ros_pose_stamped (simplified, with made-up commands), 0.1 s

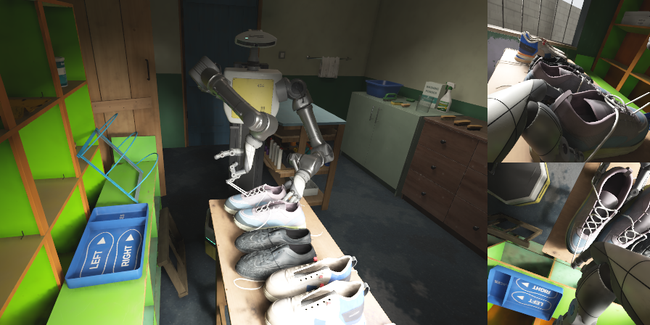R 661 -141 393, -1 -92 -39, 7 39 -92, 63, tips 10 0 134, 17 111 133, 7 47 80, -11 43 71. L 647 77 237, 6 -77 -63, -100 -7 -2, 66, tips 12 -7 134, 28 -89 135, 9 -90 135, -10 -93 131. Base. Camera 1611 -124 869, -90 6 -43, 4 100 5
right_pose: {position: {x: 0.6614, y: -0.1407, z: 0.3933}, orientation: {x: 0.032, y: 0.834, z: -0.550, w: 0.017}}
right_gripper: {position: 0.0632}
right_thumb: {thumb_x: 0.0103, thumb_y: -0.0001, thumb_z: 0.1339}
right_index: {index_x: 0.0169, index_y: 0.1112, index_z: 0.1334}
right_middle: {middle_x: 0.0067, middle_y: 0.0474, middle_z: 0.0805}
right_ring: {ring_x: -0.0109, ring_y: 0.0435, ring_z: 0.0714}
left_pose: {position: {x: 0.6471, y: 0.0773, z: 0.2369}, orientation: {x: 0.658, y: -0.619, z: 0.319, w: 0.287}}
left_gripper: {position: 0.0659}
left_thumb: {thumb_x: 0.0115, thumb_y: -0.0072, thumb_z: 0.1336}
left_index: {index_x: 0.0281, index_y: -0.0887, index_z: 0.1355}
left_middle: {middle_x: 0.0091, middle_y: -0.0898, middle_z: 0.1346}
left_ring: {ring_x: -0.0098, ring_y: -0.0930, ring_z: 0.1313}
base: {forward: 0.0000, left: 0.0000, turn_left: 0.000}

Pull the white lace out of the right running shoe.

right_pose: {position: {x: 0.6623, y: -0.1391, z: 0.3897}, orientation: {x: 0.032, y: 0.831, z: -0.555, w: 0.017}}
right_gripper: {position: 0.0441}
right_thumb: {thumb_x: 0.0102, thumb_y: 0.0000, thumb_z: 0.1339}
right_index: {index_x: 0.0169, index_y: 0.0856, index_z: 0.1366}
right_middle: {middle_x: 0.0067, middle_y: 0.0476, middle_z: 0.0801}
right_ring: {ring_x: -0.0109, ring_y: 0.0429, ring_z: 0.0711}
left_pose: {position: {x: 0.6460, y: 0.0839, z: 0.2172}, orientation: {x: 0.663, y: -0.618, z: 0.309, w: 0.288}}
left_gripper: {position: 0.0511}
left_thumb: {thumb_x: 0.0166, thumb_y: -0.0575, thumb_z: 0.1216}
left_index: {index_x: 0.0232, index_y: -0.0587, index_z: 0.1292}
left_middle: {middle_x: 0.0060, middle_y: -0.0707, middle_z: 0.1315}
left_ring: {ring_x: -0.0110, ring_y: -0.0864, ring_z: 0.1313}
base: {forward: 0.0000, left: -0.0001, turn_left: 0.000}
